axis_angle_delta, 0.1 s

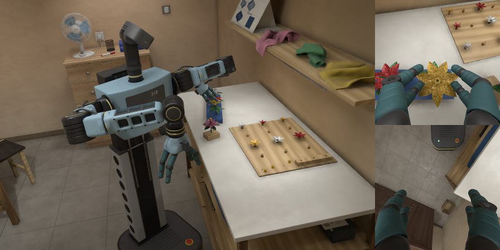R 504 -139 327, 0 0 -100, 0 100 0, 112, tips 19 -66 131, 19 66 131, -19 66 131, -19 -66 131. L -87 589 144, 46 46 -76, 72 -70 1, 51, tips 19 33 131, 19 -34 131, -19 -36 131, -19 36 131. Base. Camera 1199 -626 956, -69 53 -48, 64 76 -8

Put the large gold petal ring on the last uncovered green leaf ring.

right position: 0.0 0.0 0.0
left position: 0.1 1.5 -0.1; rotation: 0.73 0.38 0.57 0.6; gripper: 5.0; thumb: 0.0 0.0 0.0; index: 0.0 0.0 0.0; middle: 0.0 0.4 0.0; ring: 0.0 -0.4 0.0
base: 0.0 0.0 0.0
